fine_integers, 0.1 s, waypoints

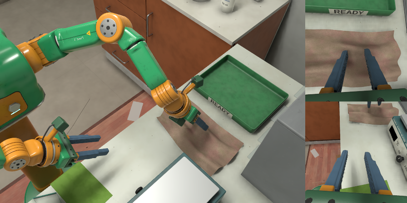R 337 150 97, 13 77 -63, 99 -17 0, 36. L 454 425 47, 20 47 -86, 97 1 24, 36. Camera 698 3 802, -43 40 -81, 68 73 1
33701,15049,9726,-18571,-15570,-8802,3644,45424,42534,4699,-19533,-21023,-7471,3603

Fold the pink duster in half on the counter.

33594,15045,9760,-18499,-15616,-8805,3644,45466,42511,3156,-19591,-21106,-7689,3603
